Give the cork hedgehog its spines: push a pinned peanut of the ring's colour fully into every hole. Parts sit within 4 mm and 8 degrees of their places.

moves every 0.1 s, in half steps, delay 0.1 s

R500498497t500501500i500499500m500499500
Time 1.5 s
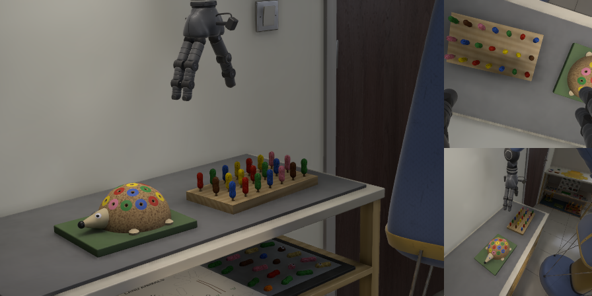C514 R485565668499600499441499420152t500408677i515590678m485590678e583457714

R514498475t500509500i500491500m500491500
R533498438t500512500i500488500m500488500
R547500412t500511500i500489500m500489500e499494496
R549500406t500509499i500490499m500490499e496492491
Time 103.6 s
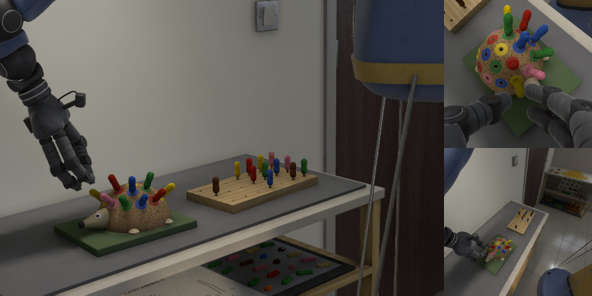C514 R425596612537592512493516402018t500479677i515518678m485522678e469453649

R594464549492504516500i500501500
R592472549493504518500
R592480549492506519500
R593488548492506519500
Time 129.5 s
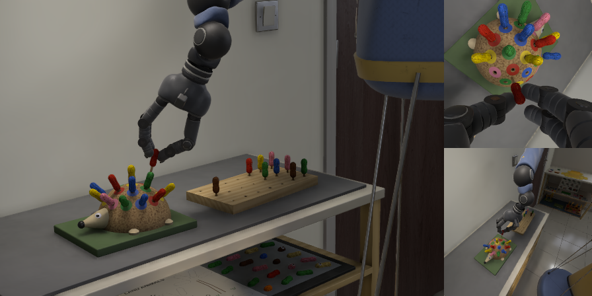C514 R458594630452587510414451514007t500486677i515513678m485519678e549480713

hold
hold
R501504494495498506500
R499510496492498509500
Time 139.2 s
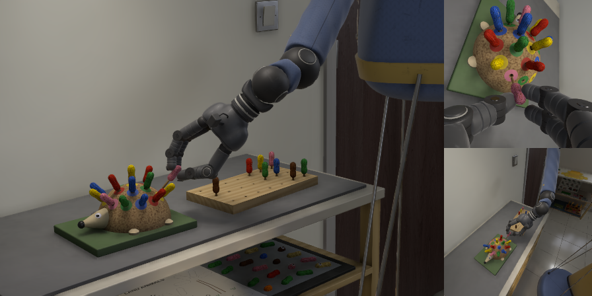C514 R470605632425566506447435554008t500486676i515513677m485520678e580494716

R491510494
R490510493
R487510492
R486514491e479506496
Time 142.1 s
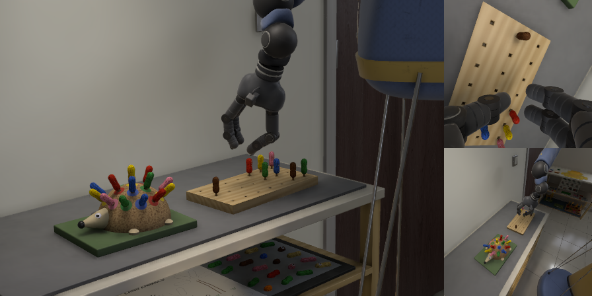C514 R510601672476592530415465539018t500479677i515519678m485519678e594469720

R549526556512502476500
R538532537510502483500
R523526520
R509514508
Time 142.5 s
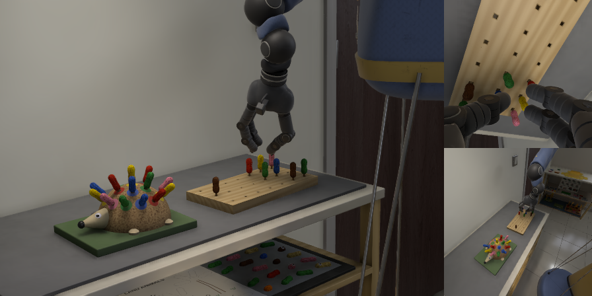C514 R519607683489592536411475538018t500479677i515519678m485519678e592471720

hold
hold
R502496496
hold
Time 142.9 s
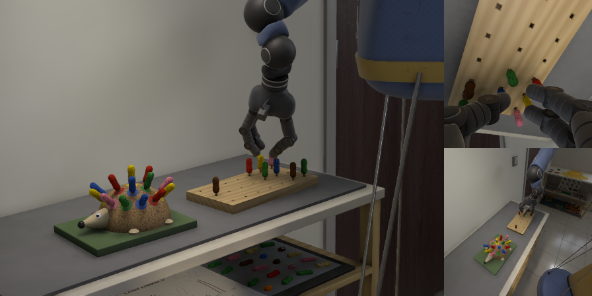C514 R520608684490592537411475538018t500479677i515519678m485519678e591471720

R500498497
R501512494500500497500
R501526492
R500536493
R499536496
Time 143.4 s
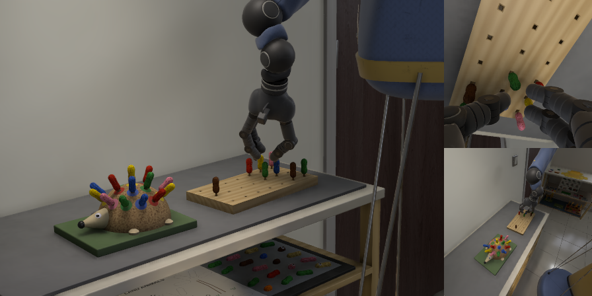C514 R520612683491592537410476538018t500479677i515519678m485519678e587473720

R502522496
hold
hold
hold
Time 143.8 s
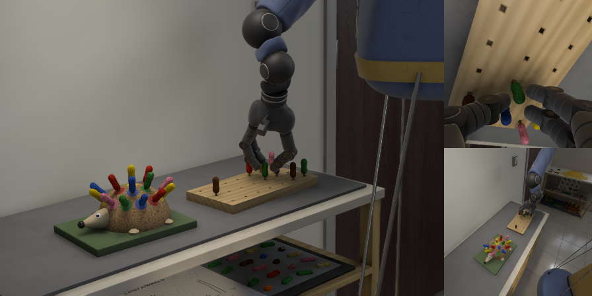C514 R520617683491592537410476538018t500479677i515519678m485519678e587475720

hold
Rt500507500i500490498
hold
Ri500490498
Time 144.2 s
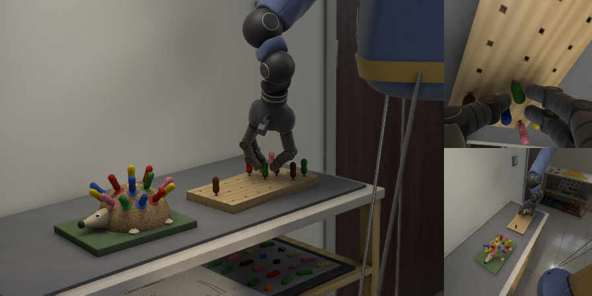C514 R520617683491592537410476538011t500483677i515514677m485519678e587475720

Rt500504500i500490498
Rt500506499i500490498
Rt500508498i500489497
Rt500510496i500487495
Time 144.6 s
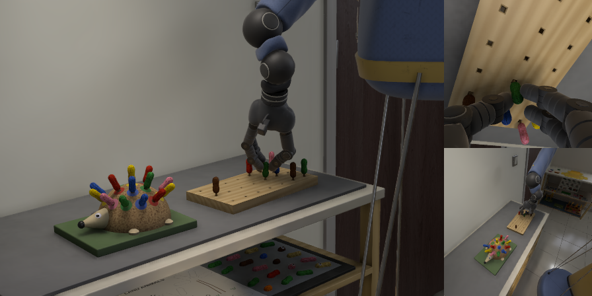C514 R520616683491592537410476538009t500484678i515512678m485519678e587474720

Rt500512495i500486494
Rt500513493
hold
hold
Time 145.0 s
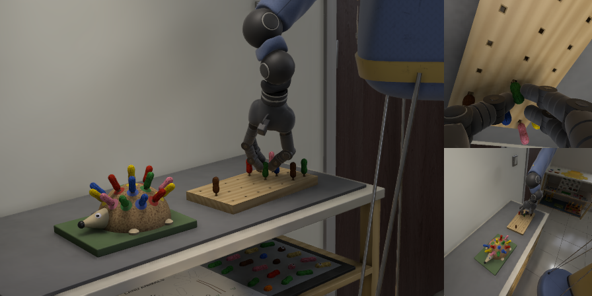C514 R520617683491592537410476538008t500485677i515512678m485519678e587475720

hold
R500476497
R496454495
R477440482494500505500e520472503
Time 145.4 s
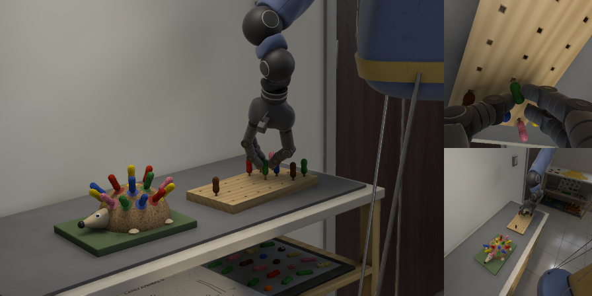C514 R519611683490593537411476538008t500486676i515512678m485519678e588473720

R453442468487498510500e520472503
R431452454482494516500
R420462447477494520500
R422472449474492522500
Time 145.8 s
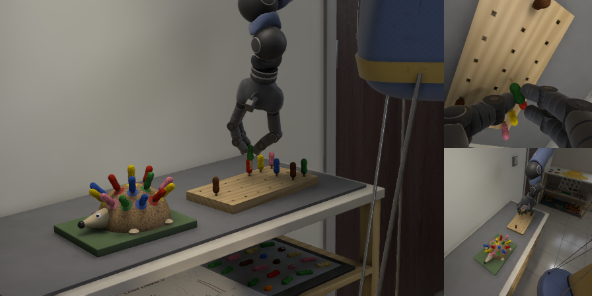C514 R506603674481595525412472538008t500486676i515513678m485519678e591469721

R423478450471492524500
R427484452470492527500
R428488454470492527500
R427490452472492526500
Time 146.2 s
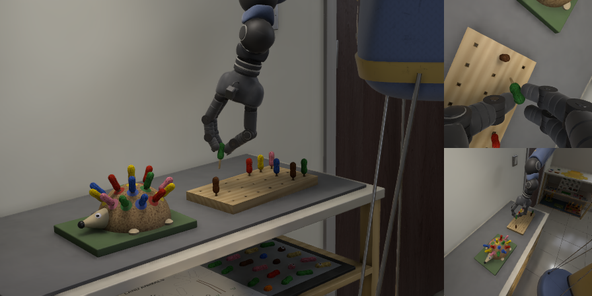C514 R490600664464593505415465540008t500486676i515513678m485519678e597469720

R424492449470492527500
R422498446470492527500e494506499
R418502444472492526500e477514500
R425510443477494522500e464522499
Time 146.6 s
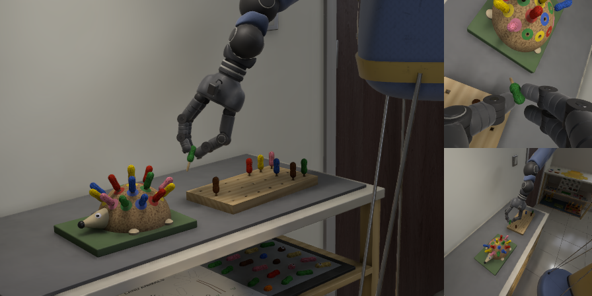C514 R473599653449585485419459542008t500486676i515513678m485519678e594471720

R440520450480496517500
R456524458487496512500
R472524466492498509500
R487514480
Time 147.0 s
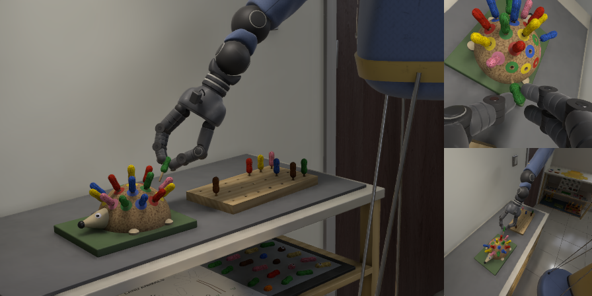C514 R463604644443579476422457545008t500486676i515513678m485519678e586476720

R497504490
hold
hold
R499504496494502509500
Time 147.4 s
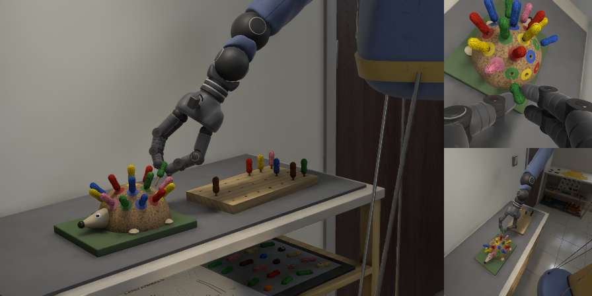C514 R462604643442578475422457545008t500486676i515513678m485519678e585477720

R495510494491502514500
R497512492491502512500
R494508489
R494508485
